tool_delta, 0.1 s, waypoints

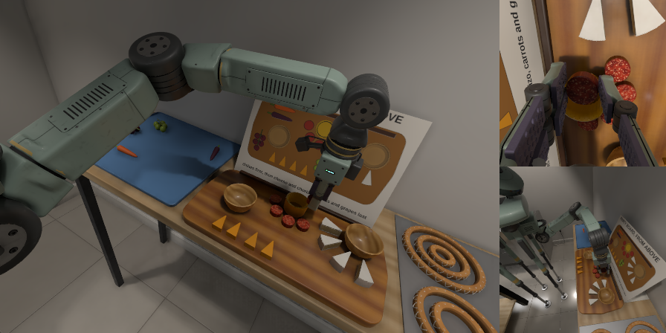R 216 337 379, 7 99 13, -49 15 -86, 30. Base. Camera 435, 10 58 81, 99 -16 0

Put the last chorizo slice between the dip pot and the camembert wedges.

R519500538501501496494 B499501500
